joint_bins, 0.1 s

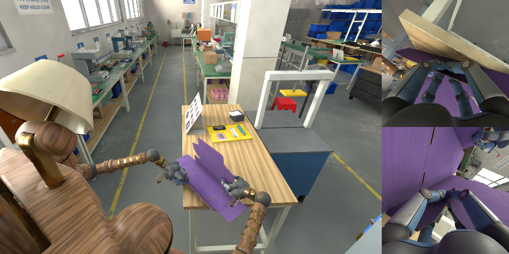R joints 52 33 -51 85 90 -78 -44, 761 -188 68, 29 89 -37, 50 19 85, 0, tips 0 -8 177, 8 3 177, -6 12 177, -14 1 179. L joints 63 49 -94 119 62 -60 -24, 633 31 54, 31 -67 -68, -13 68 -72, 2, tips 0 12 177, 11 1 177, -1 -10 176, -10 0 177. Torso joints 283. Base. Camera -33 -467 1019, 69 47 -54, 56 -83 0

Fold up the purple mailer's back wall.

129 126 127 130 126 127 115 0 128 128 128 128 128 128 128 128 128 128 128 128 128 128 128 128 128 128 128 0 128 128 128 128 128 128 128 128 128 128 128 128 128 128 128 128
